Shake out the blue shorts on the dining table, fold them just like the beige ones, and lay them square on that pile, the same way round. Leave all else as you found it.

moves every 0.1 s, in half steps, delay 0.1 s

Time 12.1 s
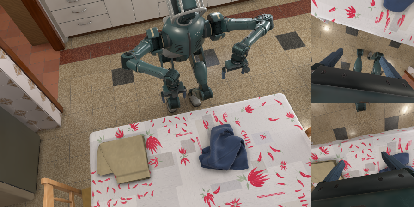C558 R492794433500600500597500523110e430751476 L579791468500600500403500477110e626748526

hold
B504500500
B514500500
B528500500
B541500500
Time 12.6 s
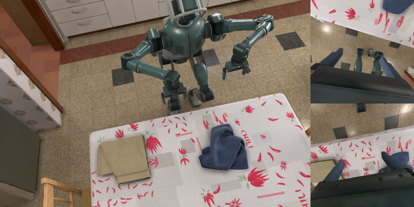C558 R493793430500600500597500523110e431751473 L580790464500600500403500477110e627748523

B551500500
B558500500
B560500500
B559500500
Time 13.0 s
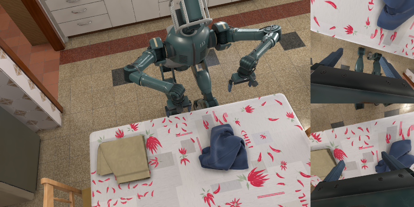C558 R498794407500600500597500523110e435751452 L585791441500600500403500477110e631748502

B555500499
B548500499
B537500500
B524500500
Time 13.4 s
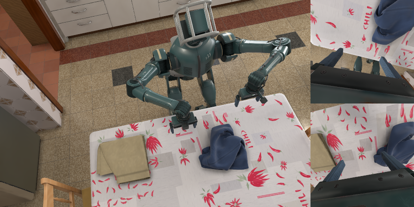C558 R503794384500600500597500523110e441751429 L591791418500600501403500477110e637748478

B511500500
hold
hold
hold
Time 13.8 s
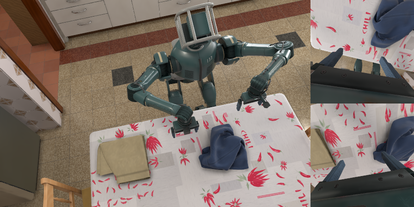C558 R504794380500600500597500523110e443751422 L592791414500600501403500477110e638748471

hold
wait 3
R503502502501502498500
R510504506503506495500
R517506511506510490500
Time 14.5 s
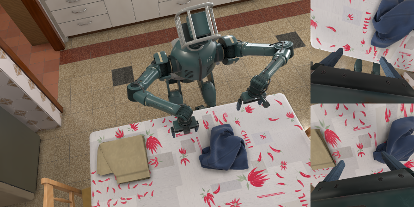C558 R505794380500600500597500522110e442751422 L592791414500600500403500477110e638748472

R526508515510514485500
R534510522513518480500e493506500
R540508526517524478500e492506502
R547504530522530474500e491510499
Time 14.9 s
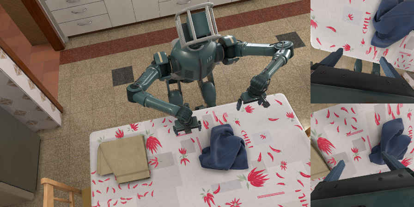C558 R510796383512599507599488512110e441753422 L592791414500600500403500477110e638748472

R554502535528534471500e489514498
R558496540534540470500e487516499
R562488540541544469500e486518500
R564478541549548468500e486520500
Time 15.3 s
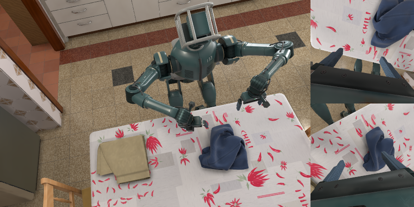C558 R522796391536591520593468481110e439756422 L592791414500600500403500477110e638748472

R565468539558552469500e483522501
R563458536567556470500e483520501
R558448528577558473500
R551440516587558475500
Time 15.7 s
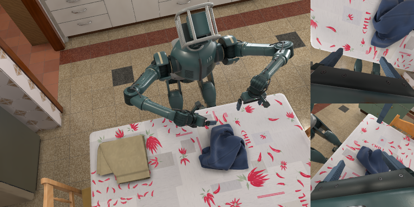C558 R536789400566566535567468433110e436760422 L592790414500600500403500477110e638748472

R544436502595556478500
R535434489606554480500
R525434476613552483500e480522506
R514442459620548484500e481518507
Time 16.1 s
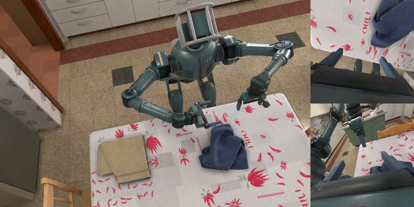C558 R546775401590527534529522407110e432766422 L592791414500600500403500477110e638748472

R506454447625544483500
R496468436630540484500
R486486429634534484500
R478504427635532482500
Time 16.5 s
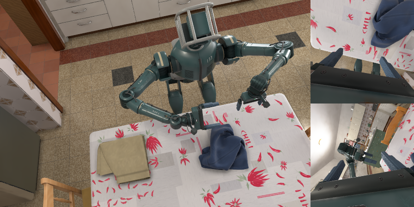C558 R548765389599493509510591459110e428770424 L592791414500600500403500477110e638748472

R474524429633530481500
R471544434633526481500
R467562443632526480500
R466576457627526480500
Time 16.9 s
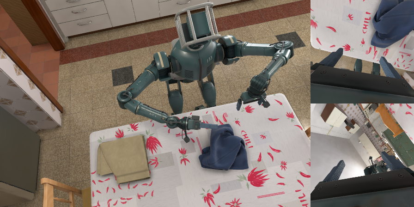C558 R542770374596489474523581553110e423775426 L592791414500600500403500477110e638748472

R466584471623524479500
R469590485619524481500
R471592500613524483500e485514512
R471592515607524486500e484512514
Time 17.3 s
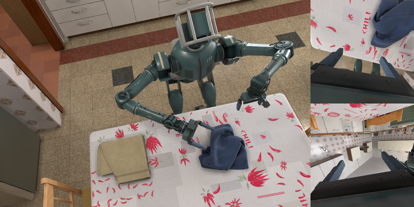C558 R535789367589511455545502589110e420780429 L592791414500600500403500477110e638748472

R474586526599524487500e488510511
R479578536592522490500
R481570540584522492500
R482562543575520494500
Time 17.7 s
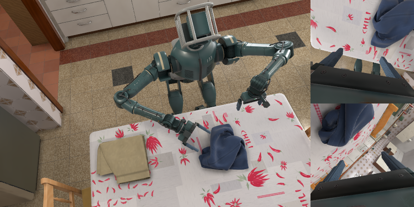C558 R529808372583537458556437554110e417782431 L592791414500600500403500477110e638748472

R483552544566516497500
R487542542556514498500
R490534538548512500500
R491526532538510501500
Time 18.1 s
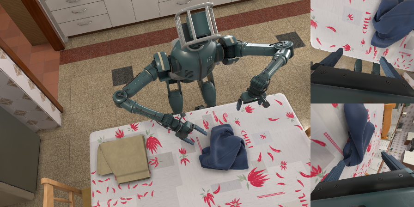C558 R525820382579554471558419508110e415784433 L592791414500600500403500477110e638748472

R494516525528508501500
R496512517519504500500
R497506508
R499502502503502499500
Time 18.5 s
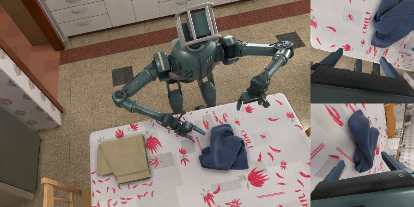C558 R524824388577560479558420485110e414784434 L592791414500600500403500477110e638748472

hold
hold
R506506499497498501491
R511516498497498501474
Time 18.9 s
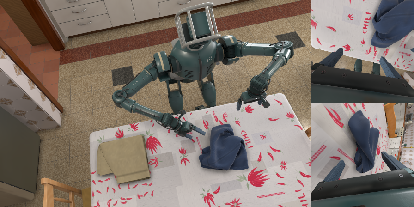C558 R524824388577560479558420484110e414784434 L592791414500600500403500477110e638748472

R518528495500500500500
R520534494500500500467
R524540492
R528542494500500500468
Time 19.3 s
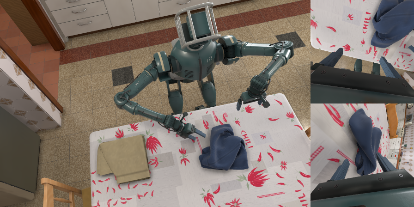C558 R527830387577560479558420485077e417786431 L592791414500600500403500477110e638748472

R526540493
R522536495500500500477
R518528495
R512520496
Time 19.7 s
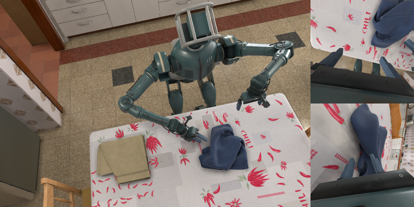C558 R533838386577560479558420485041e422790427 L592791414500600500403500477110e638748472

R507510497
hold
hold
hold
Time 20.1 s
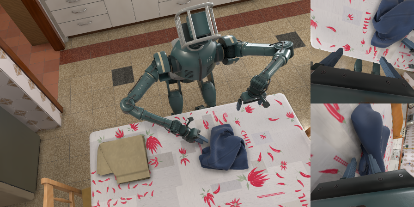C558 R535841385577560479558420485036e424791426 L592791414500600500403500477110e638748472

R499500502507506500500
R499502502514512500500
R499502502517514499500
R500502500517514496500
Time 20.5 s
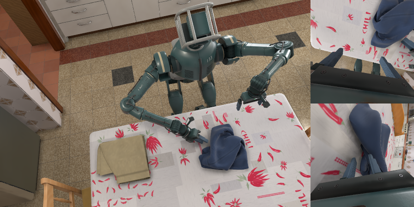C558 R535841386576561479557421476036e424791425 L592791414500600500403500477110e638748472

R500502500518516497500
R499502502520516499503
R501502503520516499500
R501502503521518497500
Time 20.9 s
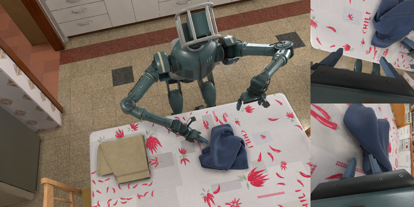C558 R534842386575563479552425458039e424791425 L592791414500600500403500477110e638748472

R502504501521520497500
R500504500521520497500e505494496
R502502501524520496500
R501502503525520497500
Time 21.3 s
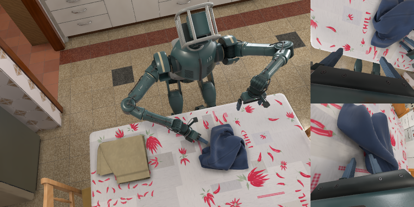C558 R535843386573565479542433440039e425791425 L592791414500600500403500477110e638748472

R503502502525520497500
R503502502525522497500
R503502502525524497500
R503502502527524496503
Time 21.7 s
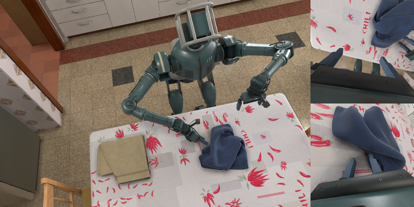C558 R535843387571568480529446421039e426791424 L592791414500600500403500477110e638748472

R505502503528522497500
R505502503528522497500
R505504503528524497500
R506502502527524496500
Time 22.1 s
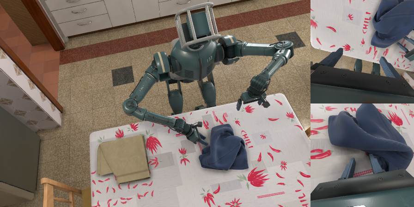C558 R536843387569570482513464408042e428792423 L592791414500600500403500477110e638748472

R506502502525522497500
R506502502525522497500e509496494
R508500503525522497500
R508500503525522497503
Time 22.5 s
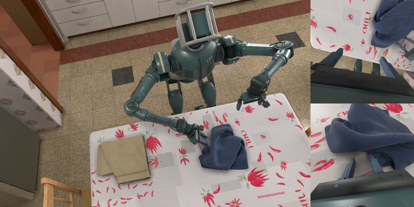C558 R538844388568572484495483402042e429792422 L592791414500600500403500477110e638748472

R508500503523520498500
R508500503518516497500e509536501
R512500500511508498500e507562507
R514502497e513558506
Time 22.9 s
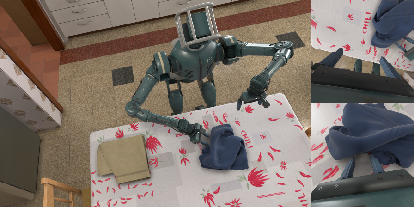C558 R540844389567573487482499402045e431795421 L592791414500600500403500477110e638748472

R519500496e521546501
R525502495e527542498
R528502494e529532495
R528500494e528522494
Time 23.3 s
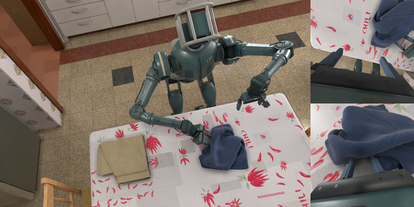C558 R544844388567573488481500402045e436806422 L592791414500600500403500477110e638748472

R526498493500502500497e529522495
R525500495e527520496
R516500498e517510496
R506500499e506504499
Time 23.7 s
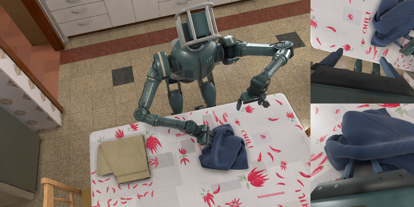C558 R550844386567573487481501402042e442811420 L592791414500600500403500477110e638748472

hold
hold
hold
R500500500500500500503
hold
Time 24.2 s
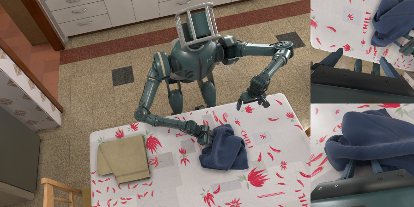C558 R550844386567573487481500402042e443812420 L592791414500600500403500477110e638749472

R500500500500500500497
hold
hold
R500504500
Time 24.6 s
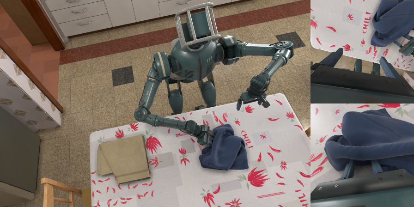C558 R550844386567573487481500402042e442811420 L592791414500600500403500477110e638749472

R500508500
R500510500
R500510500
R500510500500500500503
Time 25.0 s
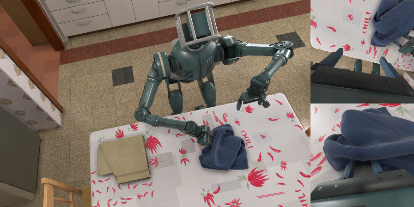C558 R550845386567573487481500402042e442812420 L592791414500600500403500477110e638749472

R500510500
R500510500
R500500500500500500497
hold
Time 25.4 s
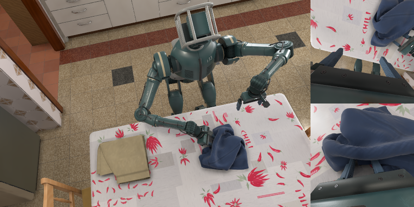C558 R550846386567573486481500402045e442813421 L591790414500600500403500477110e638749472

hold
R500500500502500501509
hold
hold
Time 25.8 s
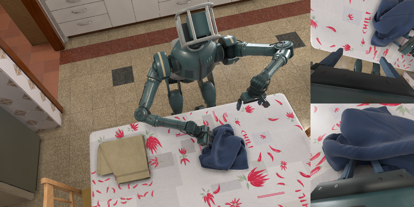C558 R550846386567573487481500402044e442813421 L592791414500600500403500477110e638749472

hold
R500502500
R500504500
R500506500
hold
R500506500500500500493
hold
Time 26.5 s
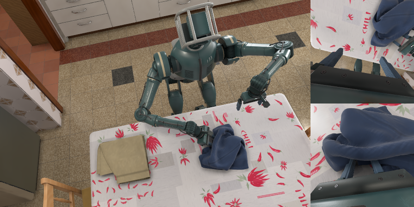C558 R550846386567573487481500402044e442813421 L592791414500600500403500477110e638749472

R501508503502500501490
hold
R499508502502500501504
hold
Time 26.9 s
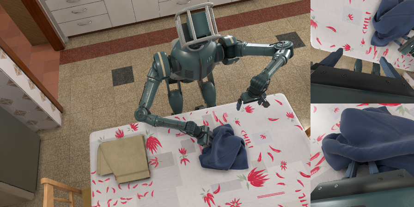C558 R550846386567573486481500402029e442813421 L591791414500600500403500477110e638749472

R499508502501500503495
hold
hold
hold
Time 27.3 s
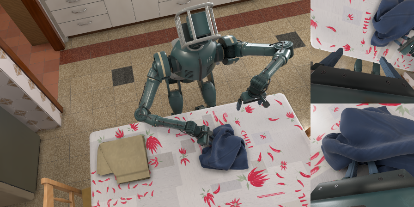C558 R550846386567573486481499402027e442813421 L592791414500600500403500477110e638749472

R501508503502498501494
hold
hold
hold
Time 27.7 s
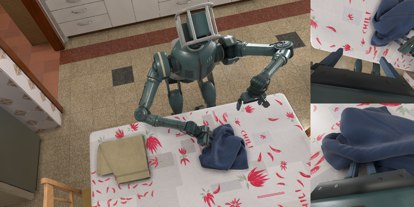C558 R550846386567573486481499402021e442813421 L591791414500600500403500477110e638749472

R500510500503500502494
hold
R501508503502500501500
hold
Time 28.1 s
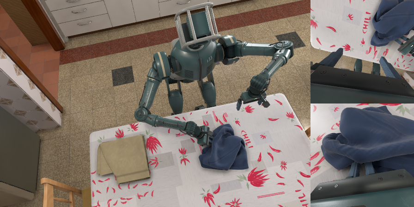C558 R550846386567573487481499402015e443813421 L591790414500600500403500477110e638749472

R501508503502500501494
hold
hold
hold
R499510502502500501496
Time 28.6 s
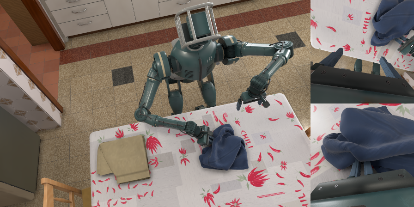C558 R550846386567573486481499402011e442813421 L591791414500600500403500477110e638749472

R499510502502500501504
hold
R500508500
R500508500501500503490
hold
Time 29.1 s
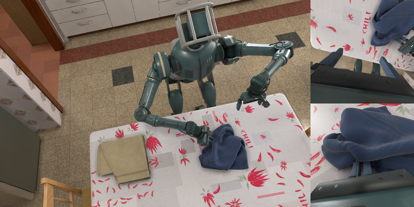C558 R550846386568572486481500402008e442813421 L591791414500600500403500477110e638749472

hold
hold
R499510502
hold
R499508502
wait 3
R488502504
R474494507
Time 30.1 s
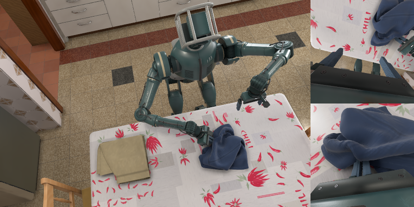C558 R550846386567573486481499402005e442813421 L592791414500600500403500477110e638749472

R470486507502500501500
R471480508
R475480505
R476478504
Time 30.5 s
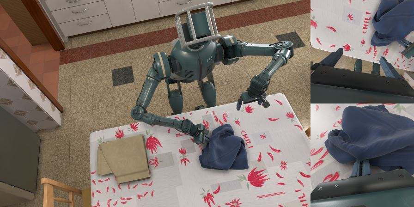C558 R543843388567573487481500402005e437811423 L592791414500600500403500477110e638749472

R479476503498494503500
R482476503495488508500
R483476501494484513500
R481474500492480516500
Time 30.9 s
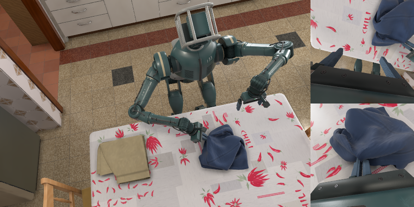C558 R539838389564576489487496401005e434808423 L592791414500600500403500477110e638749472

R481470500489478517500
R482468503488478518500
R483466501488476518500
R483464501490474520500
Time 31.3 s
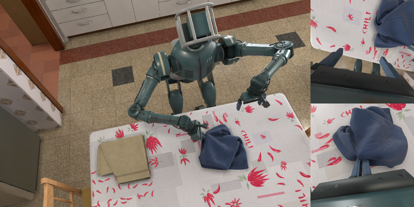C558 R535831389555583492505488401005e435802421 L592791414500600500403500477110e638749472

R484464502490474520500
R484462499487474520500
R487460499487474520500
R488460500487474520500
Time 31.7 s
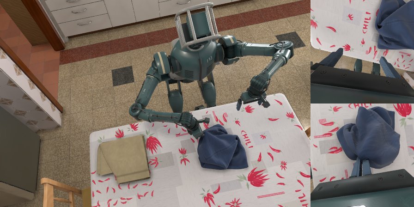C558 R531823389543590494527481405005e438796417 L592791414500600500403500477110e638749472

R488460500486472522500e520456487
R491458499486472522500
R496458500488472518500
R497460501489468517500
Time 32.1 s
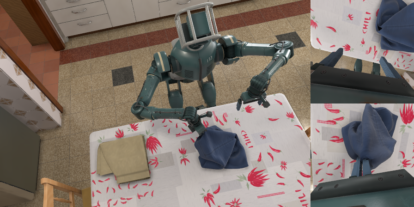C558 R529814388530595493549478416005e443787414 L592791414500600500403500477110e638748472

R497460498490468515500
R498460499489468514500
R498460499489468514500
R497460501490468512500
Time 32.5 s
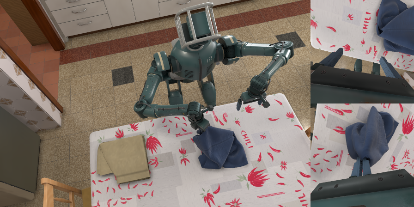C558 R529805388521597491570479432004e448780413 L592791414500600500403500477110e638748472

R497460501491470513500
R497462498491472513500e513460501
R497464498490472512500e506452506
R498464499490472512500e506448509
